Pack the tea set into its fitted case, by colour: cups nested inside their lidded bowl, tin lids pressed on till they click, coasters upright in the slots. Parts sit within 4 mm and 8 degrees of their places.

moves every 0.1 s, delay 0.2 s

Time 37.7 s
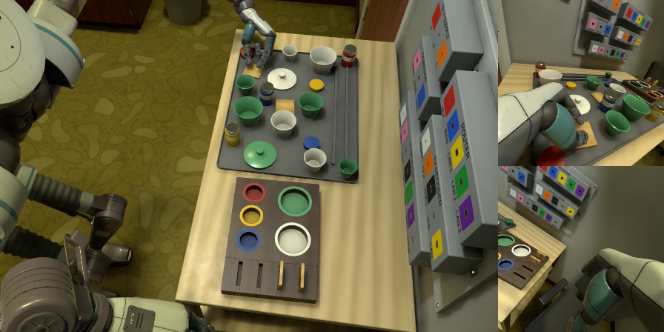C557 R468688287500600500599500487119t521486652i530630654m506630655e345658233 L507757519479571433405501530005t521460653i524424655m509446593e387687572

L500488500t500508500i499492500
L501491501t500510500i498489500
L501499502499501501500t500511500i498489500
L501508502t500512500i498488500
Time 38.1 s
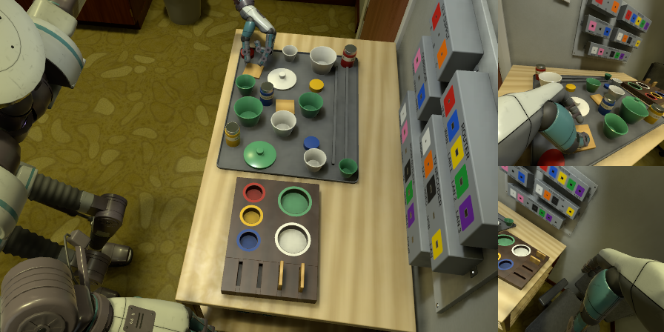C557 R468688287500600500599500487119t521486652i530630654m506630655e345658233 L507754519479571433405501530014t521466653i523418655m509445593e387686572

L501513501t500510500i499491500
L500509499t500506500
hold
hold
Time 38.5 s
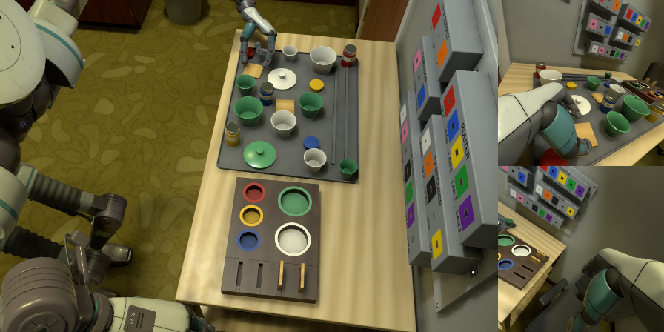C557 R468688288500600500599500487119t521486652i530630654m506630655e345658233 L508757520478570432405500531031t521478653i521406655m509445593e388687572

L500500500
hold
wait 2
L500500501
hold
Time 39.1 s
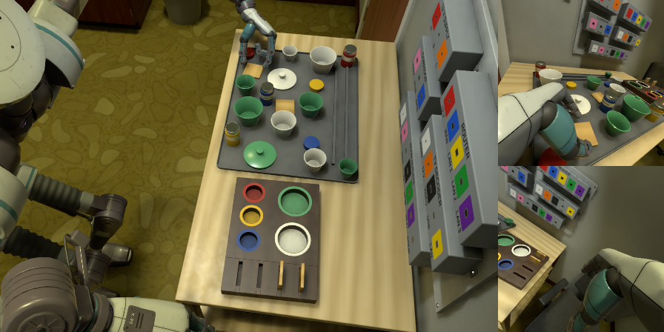C557 R468688287500600500599500487119t521486652i530630654m506630655e345658233 L507758520478570432405500531035t521480653i521404655m509445593e388687572

hold
hold
L500502499
L500504499501500499500
L500506499
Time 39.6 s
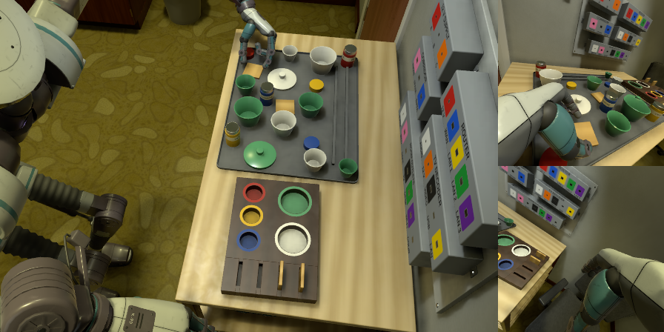C557 R468688287500600500599500487119t521486652i530630654m506630655e345658233 L507758520478570432405500531035t521480653i521404655m509445593e388687572

L500507500
L500506500
L500504500
hold
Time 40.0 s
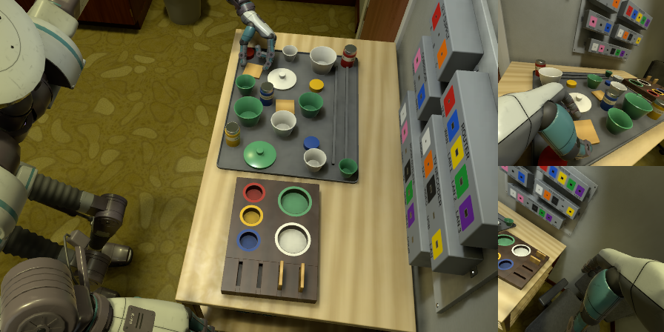C557 R468688287500600500599500487119t521486652i530630654m506630655e345658233 L507760520479571433405501531035t521480653i521404655m509445593e389688572

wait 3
Lt500496500i500502500
Lt500493500i500506500
Lt500493500
Lt500496499i500503499m500500499
Lt500495499i501505499m500500497
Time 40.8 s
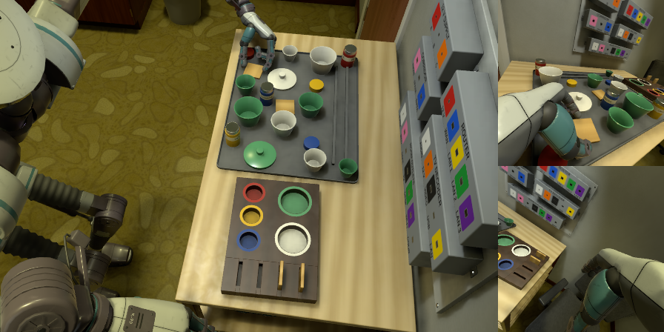C557 R468688287500600500599500487119t521486652i530630654m506630655e345658233 L507761520479571433405501531032t521478654i521405655m509445593e389688572

Lt500493499i501506499m500500496
Lt500493499i501506499m500501496
Lt500493499i500506499m500500496
Lt499494499i500506499m500500496
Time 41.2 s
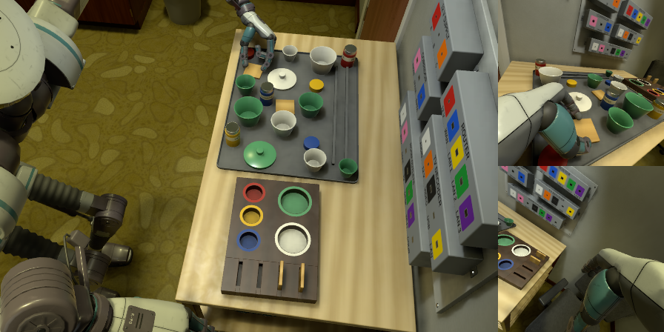C557 R468688287500600500599500487119t521486652i530630654m506630655e345658233 L507761520479571433405501531023t522472653i522411654m509445590e389688572

Lt499494499i500506499
Lt499493499i501507499m500500497
Lt499492499i501508499
Li501509499m500500498
Lt499491498i501510498m500500498
Lt499490498i501511498
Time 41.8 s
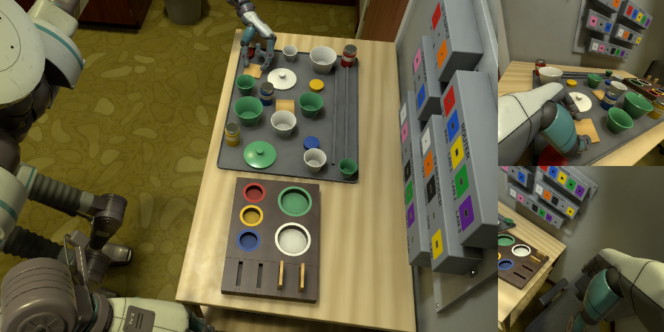C557 R468688287500600500599500487119t521486652i530630654m506630655e345658233 L507761520479571433405501531020t523469653i522412654m509446584e389688572

Lt500489497i502512497m500499498
Lt500488497i502513497m500499498
L500501500t500487497i502514497m500499498
L500495500t500486497m500500498
L501488499t500485497i502515497m500500498
L507477497t500491498i501509498
L514471493500499500500t499496499i500505499m500500498
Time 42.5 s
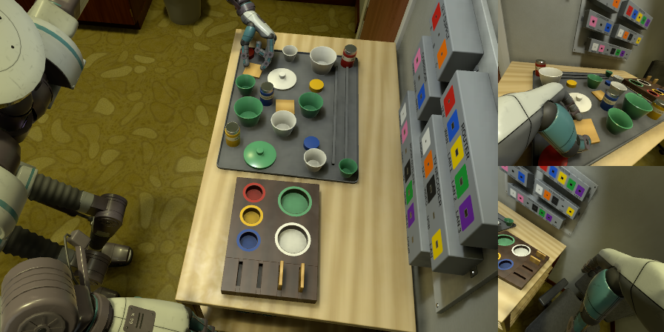C557 R468688288500600500599500487119t521486652i530630654m506630655e345658233 L507759520479571433405501531021t522470653i523413654m509445580e389688572

L527473486500498500500
L537478481500497500500t500495499
L544485478500497500500
L547490477500496500500t501492499i501507499
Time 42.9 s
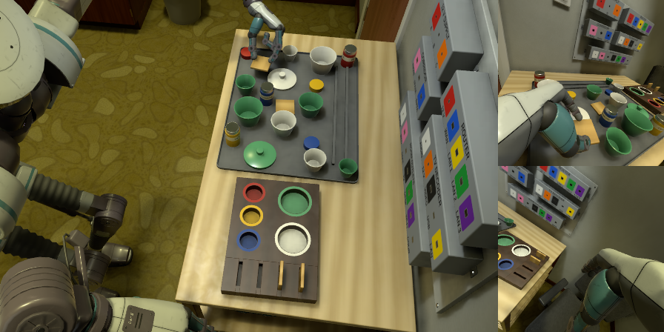C557 R468688287500600500599500487119t521486652i530630654m506630655e345658233 L514749516480571433404501529021t522470653i522413654m509445578e391689571

L548494476500496500500t501490498i501509498
L548497476500497499500t501488498i502511498e542524484
L548499475500497499500t501487497i502513497e542520482
L549499475500496499500t501485496i502515496e541517480
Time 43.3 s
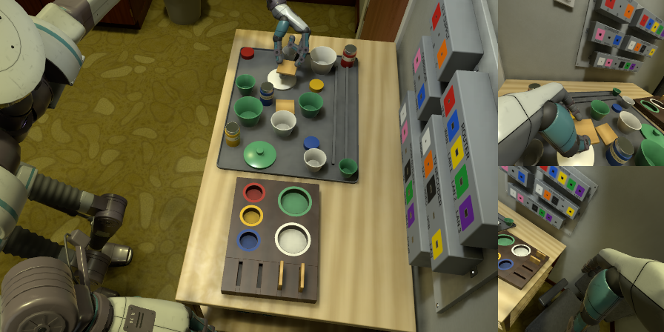C557 R468688288500600500599500487119t521486652i530630654m506630655e345658233 L537744505483571431403500524021t522470653i522413654m509445578e407702567

L549501476501496499500
L548502476501496499500
L546507476500496499500i502515497
L543512478500496499500
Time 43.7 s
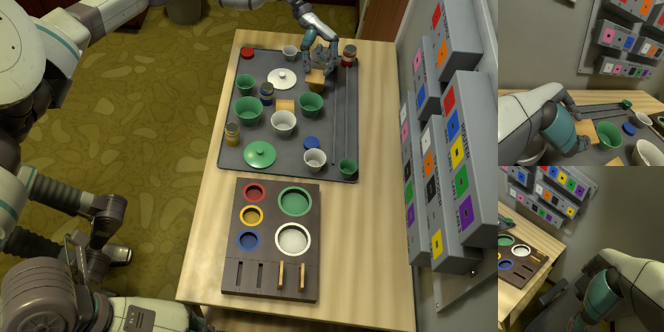C557 R468688287500600500599500487119t521486652i530630654m506630655e345658233 L555744496486571431402500521021t521470653i522413654m509445578e426710557

L533522484501497499500
L522529489501497499500e517509485
L511528495
L503521499
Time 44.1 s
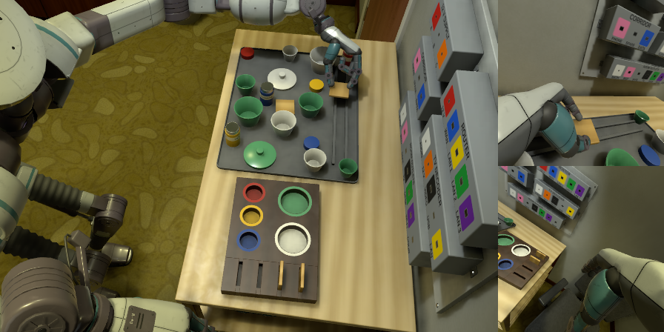C557 R468688287500600500599500487119t521486652i530630654m506630655e345658233 L574751485489571430401500516021t521470653i522413654m509445578e442717545

L500513500t501488497i502512497
Lt501493499i501506499
L500500501t500495499i500504499
hold
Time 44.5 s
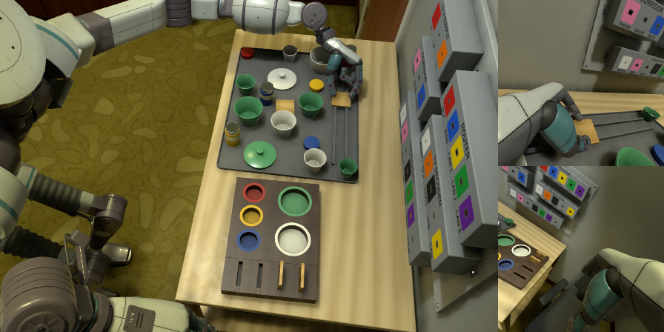C557 R468688288500600500599500487119t521486652i530630654m506630655e345659233 L576758485490571430401501515021t521470653i523413654m509445578e444720543

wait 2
Lt500498499i500503499m500500501
Lt500506500i500496500m500501506
Lt500514501i499487501m500501511
Lt500517501i499484501m500499510
Lt500514500m500500508
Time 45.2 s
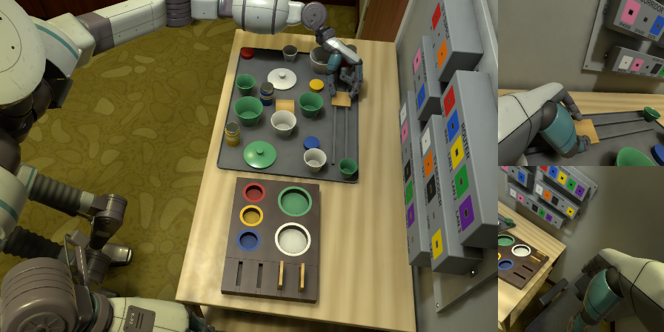C557 R468688287500600500599500487119t521486652i530630654m506630655e345659233 L576758485491571430401501514021t521470652i522412654m509445580e443720543

Lt500507500m500500505
Lt500502500
hold
hold
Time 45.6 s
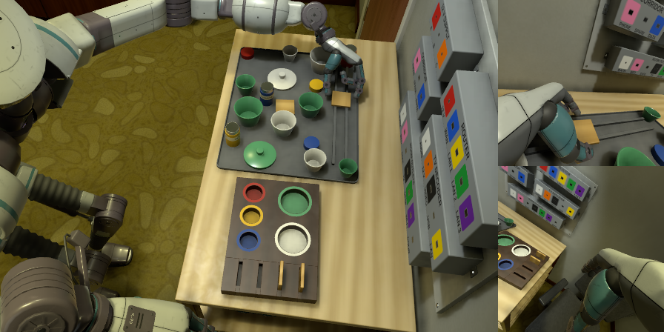C557 R468688287500600500599500487119t521486652i530630654m506630655e345659233 L576758485491571430401501514045t521487653i521397655m509446591e443720543

hold
L500502500500501501500t500499500i500501500
L500504501499503501500t500497500i500502500
L500505501t501491500i501508500m500500498
L500506500t500499500i500501500m500500501
L500505500t500502500m500500501
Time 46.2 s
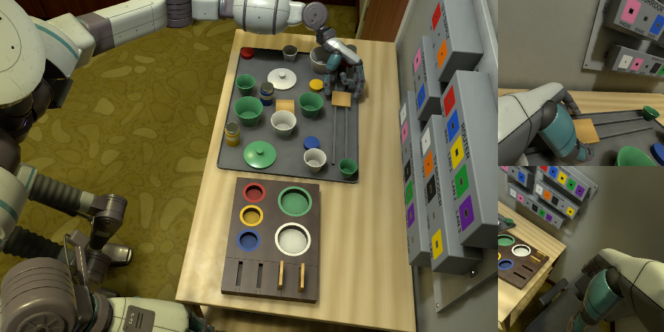C557 R468688287500600500599500487119t521486652i530630654m506630655e345659233 L576759485489571430401500516045t521487653i521397655m509446593e444720542

L500504500
hold
Li500499500
hold
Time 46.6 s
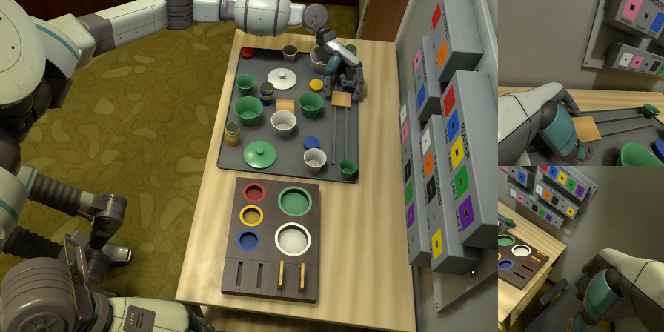C557 R468688288500600500599500487119t521486652i530630654m506630655e345659233 L576761485488570430401500517042t522485653i521399655m509446593e445721541

hold
Lt500496500i500503500
Lt500495500i500504500
Li500504500
Lt500496500i500505500
Lt500496500i500505500
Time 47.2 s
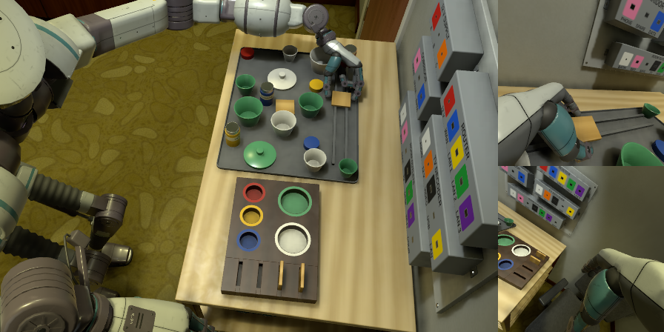C557 R468688287500600500599500487119t521486652i530630654m506630655e345659233 L576761485488570430401500517039t522483653i521401655m509446593e445721541

Li500501500
Lt500495499i501506499m500500499
Lt501488498i502513498m500501496
Lt501482497i502520497
Li502518497m500500496
Lt501480497i502520497m500500496
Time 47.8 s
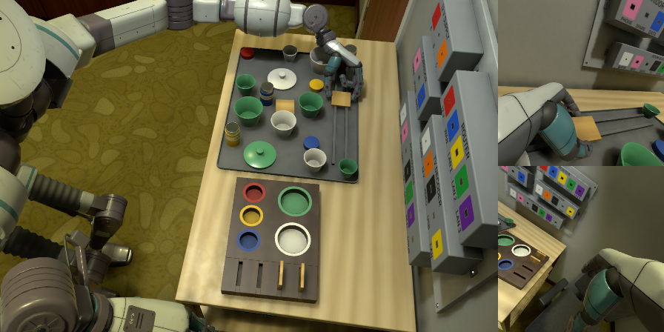C557 R468688287500600500599500487119t521486652i530630654m506630655e345659233 L576761485488570430401500517035t521480653i522404655m509446592e445721541

Lm500500496
Lm500500496
Lm500500496
hold
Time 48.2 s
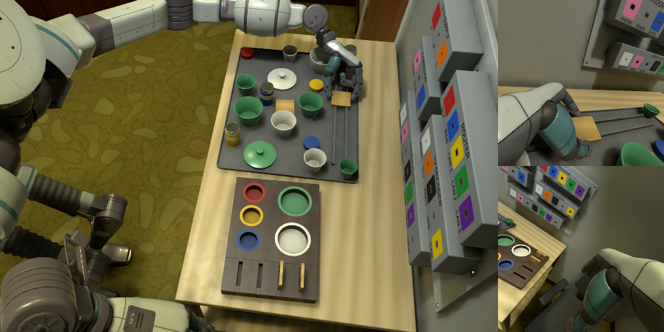C557 R468688287500600500599500487119t521486652i530630654m506630655e345659233 L576761485488570430401500517034t521480653i521405655m509446587e445721541

L500497500t502480497m500500496
L500491500
L499481497501501499500
L497472492503504498500m500499498
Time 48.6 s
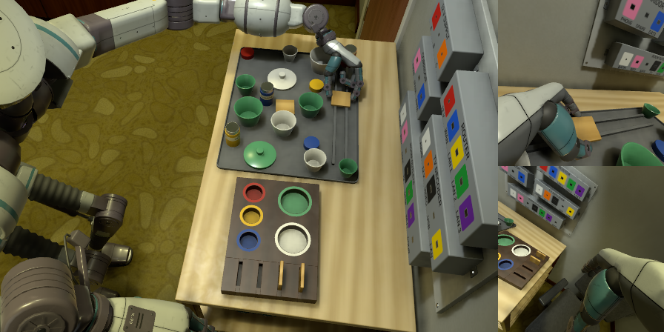C557 R468688287500600500599500487119t521486652i530630654m506630655e345659233 L576761485488570430401500517034t521480653i521406655m509446583e445721541

L493467483505507496500
L488467471506510494500e502485503
L483473461506512493500e501487503
L481480455507512492500
